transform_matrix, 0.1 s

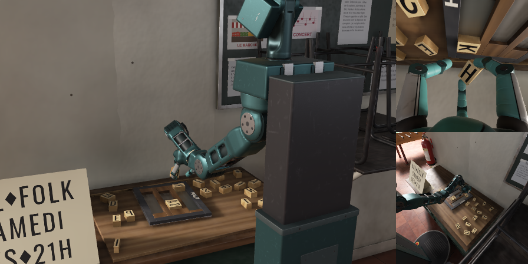R 696 -29 97, 52 -2 -85, 42 87 24, 51, tips 0 -32 151, 30 18 152, -30 18 153. Base. Camera -847 669 765, 86 -43 -28, -45 -89 1
matrix: -0.741 0.424 0.520 0.696 0.486 0.874 -0.018 -0.029 -0.462 0.240 -0.854 0.097; gripper: 0.051; thumb: 0.000 -0.032 0.151; index: 0.030 0.018 0.152; middle: -0.030 0.018 0.153
base: 0.000 0.000 0.000

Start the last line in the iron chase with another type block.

matrix: -0.846 0.093 0.525 0.695 0.087 0.996 -0.036 0.000 -0.526 0.015 -0.850 0.099; gripper: 0.036; thumb: 0.000 -0.031 0.151; index: 0.025 0.014 0.151; middle: -0.026 0.014 0.151
